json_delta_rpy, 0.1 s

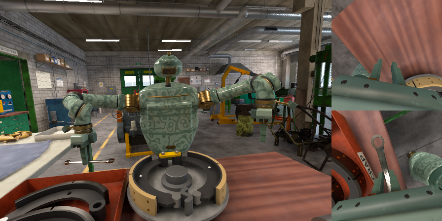R 478 -374 82, 0 0 -100, -100 4 0, 16. L 523 346 152, -1 0 -100, 80 -60 -1, 26. Base. Camera 1091 -60 358, -99 4 -14, 5 100 -4

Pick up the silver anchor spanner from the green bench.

{"right": {"position": {"x": 4.4, "y": 9.7, "z": 18.7}, "rotation": {"roll": 0.1, "pitch": -0.1, "yaw": 2.0}, "grip": 0.00}, "left": {"position": {"x": 0.4, "y": 0.6, "z": 0.1}}}
